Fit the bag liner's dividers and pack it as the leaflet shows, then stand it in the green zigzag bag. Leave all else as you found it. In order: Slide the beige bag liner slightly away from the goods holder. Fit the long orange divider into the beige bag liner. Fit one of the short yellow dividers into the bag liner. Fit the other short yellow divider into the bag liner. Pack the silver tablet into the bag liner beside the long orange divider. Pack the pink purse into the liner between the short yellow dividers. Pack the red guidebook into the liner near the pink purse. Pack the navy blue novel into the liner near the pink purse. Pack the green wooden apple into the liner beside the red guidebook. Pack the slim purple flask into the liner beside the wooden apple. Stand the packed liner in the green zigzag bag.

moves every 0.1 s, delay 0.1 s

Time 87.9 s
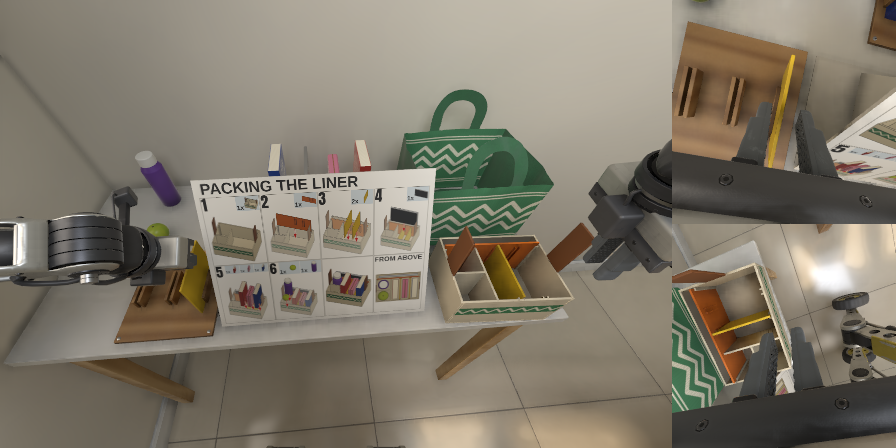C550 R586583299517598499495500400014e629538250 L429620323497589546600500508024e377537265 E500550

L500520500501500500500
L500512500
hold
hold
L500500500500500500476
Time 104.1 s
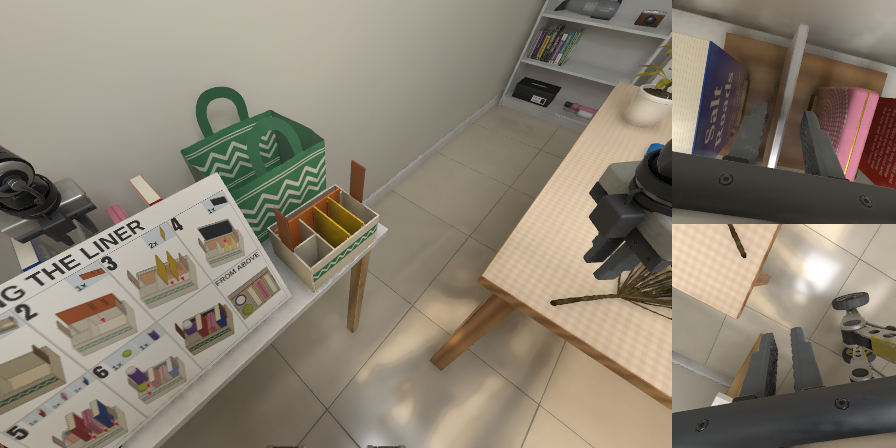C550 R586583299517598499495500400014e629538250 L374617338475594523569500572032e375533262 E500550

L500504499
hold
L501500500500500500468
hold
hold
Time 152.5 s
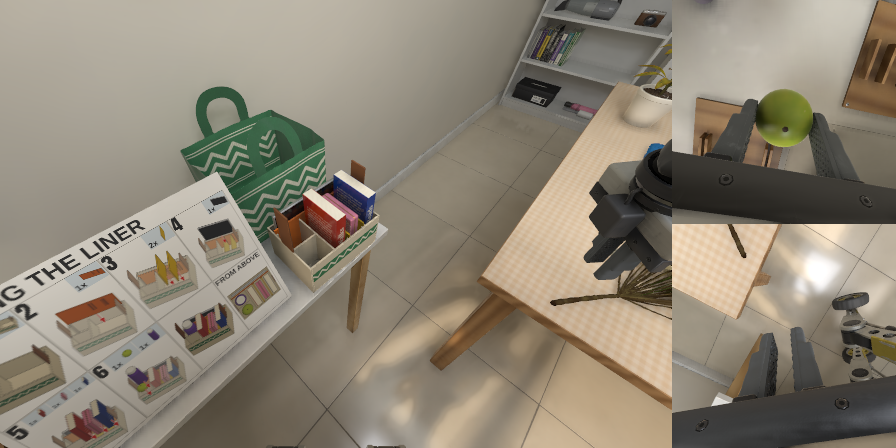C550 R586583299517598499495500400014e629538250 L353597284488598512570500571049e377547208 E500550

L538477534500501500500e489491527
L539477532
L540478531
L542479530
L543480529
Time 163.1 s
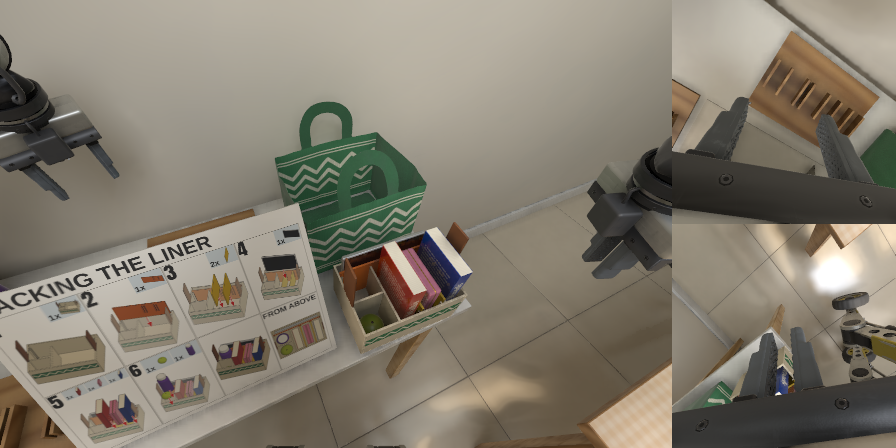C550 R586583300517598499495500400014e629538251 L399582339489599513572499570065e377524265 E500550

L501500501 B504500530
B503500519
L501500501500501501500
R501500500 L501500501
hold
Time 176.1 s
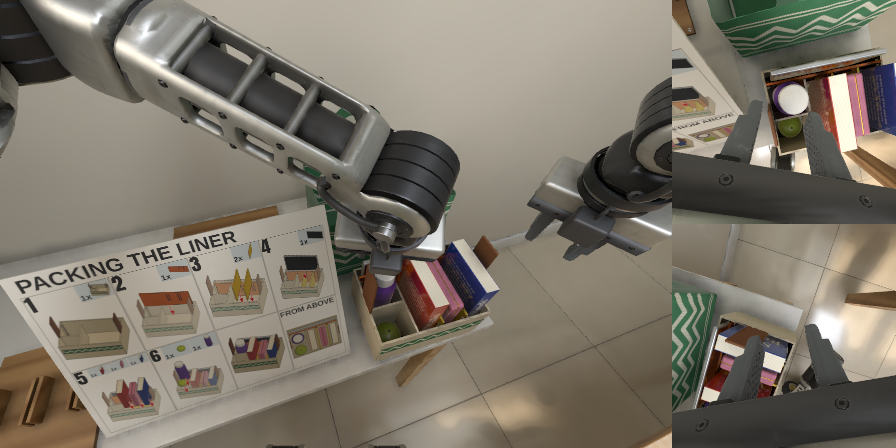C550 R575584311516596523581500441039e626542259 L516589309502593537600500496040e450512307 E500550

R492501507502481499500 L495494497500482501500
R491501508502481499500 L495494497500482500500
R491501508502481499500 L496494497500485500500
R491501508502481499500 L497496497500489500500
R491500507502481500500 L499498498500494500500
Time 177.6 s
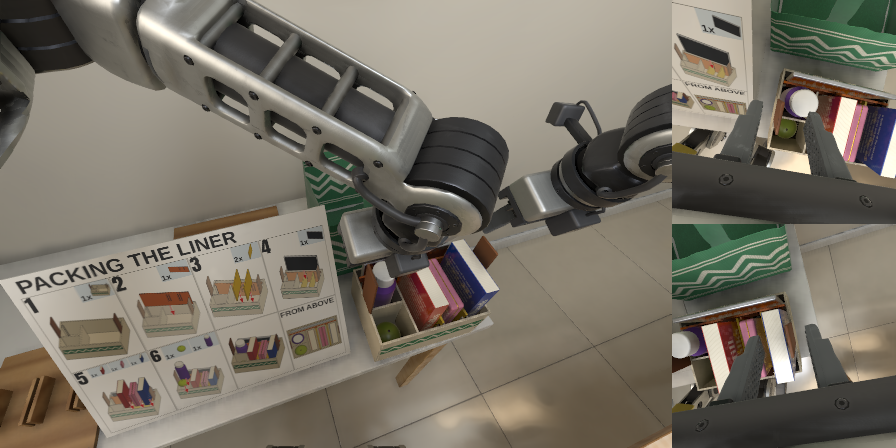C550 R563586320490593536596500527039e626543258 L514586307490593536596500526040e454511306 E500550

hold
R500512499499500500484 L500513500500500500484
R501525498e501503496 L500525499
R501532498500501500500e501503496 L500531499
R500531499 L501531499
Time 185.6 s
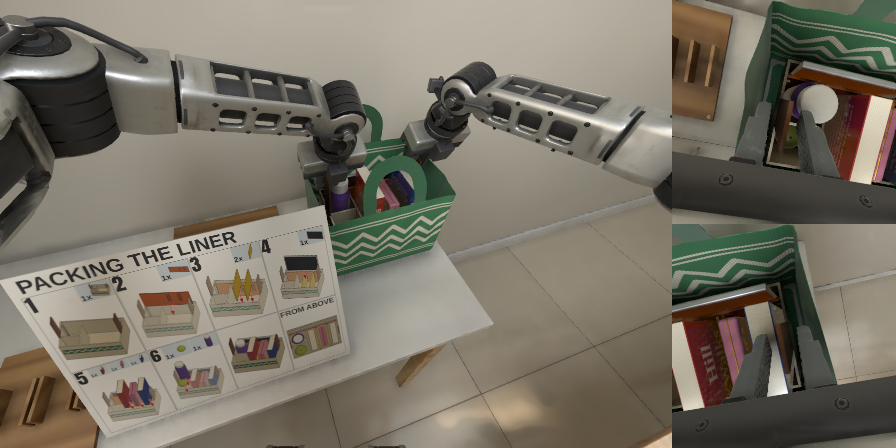C550 R544602378489592537595499531025e592545299 L496603363488592537595500531026e441530310 E500550

R500463500 L500463500e497477498
R500459499 L499458499
R500454500 L500454500
R501452499 L501452499
R502452494 L502452494
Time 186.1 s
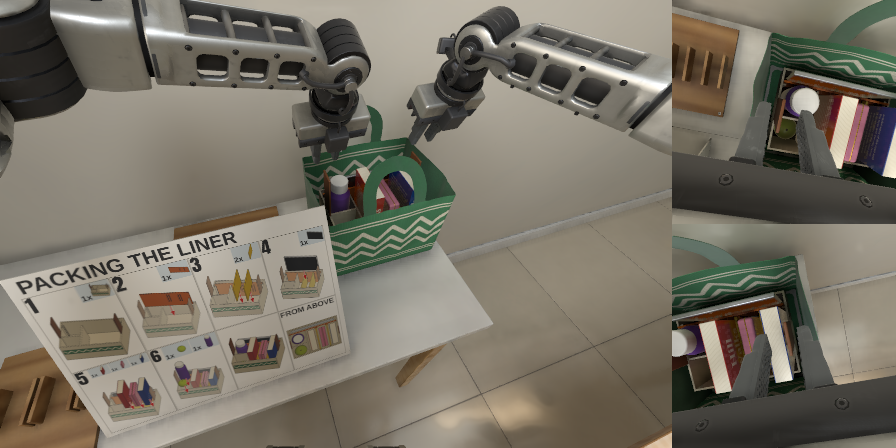C550 R544581378489592537595499531025e593535300 L496581363488592537595500531026e440517308 E500550

R504456488 L503456488
R506467484 L505467484
R506478484e511487493 L506478484
R504490490 L504490490
R501497496 L501497496
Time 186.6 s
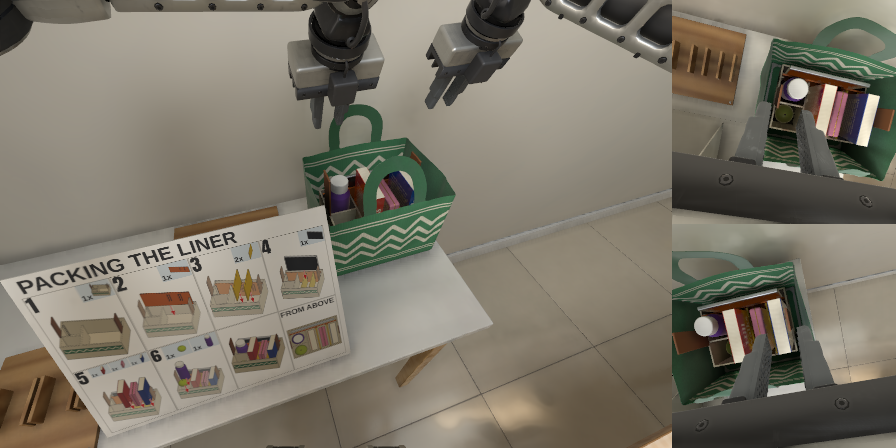C549 R547563372489592537595499531025e598528297 L498564356488592537595500531026e439509306 E500550

hold
hold
hold
hold
hold
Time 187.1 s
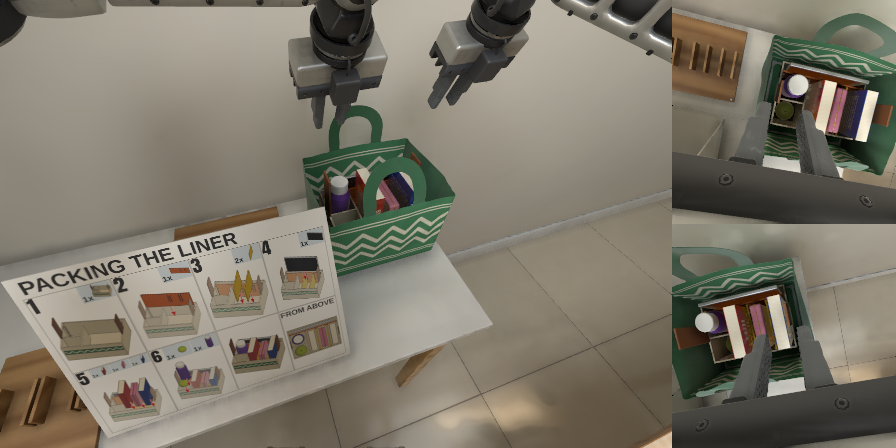C550 R547563371489592537595499531025e598528296 L498564356488592537595500531026e439509306 E500550

hold
hold
hold
hold
hold
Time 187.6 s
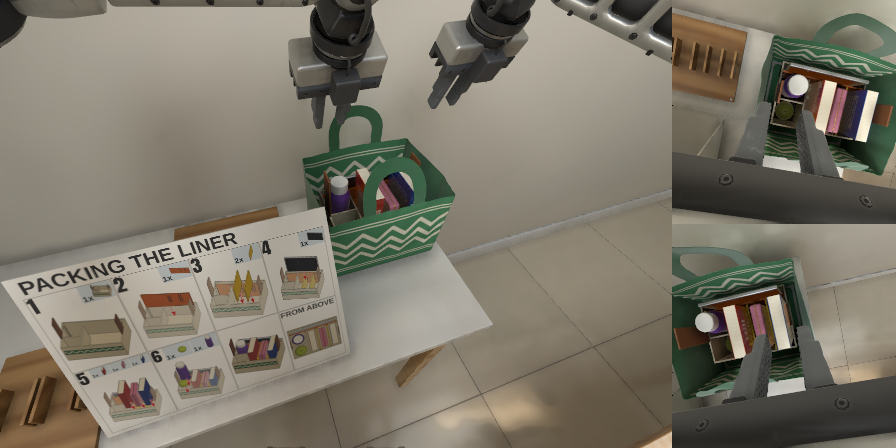C550 R547563371489592537595499531025e598528296 L498564356488592537595500531026e439509306 E500550

done
